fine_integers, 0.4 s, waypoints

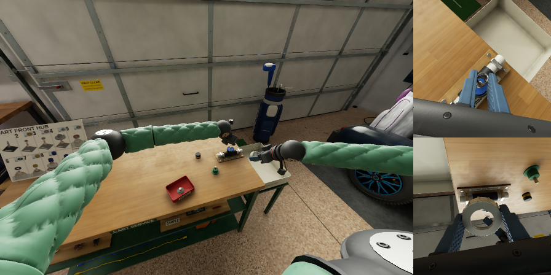R 584 -410 156, 64 25 -73, -34 94 3, 55. L 763 -349 117, 31 -47 -83, -83 -56 0, 17. Head -14 38. Camera 146 -28 699, 76 -19 -62, -24 -97 0
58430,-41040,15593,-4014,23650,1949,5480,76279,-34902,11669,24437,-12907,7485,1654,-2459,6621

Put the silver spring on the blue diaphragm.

58474,-41138,15492,-4018,23701,1952,4434,76088,-34847,10469,24449,-12912,7483,1064,-2469,6619
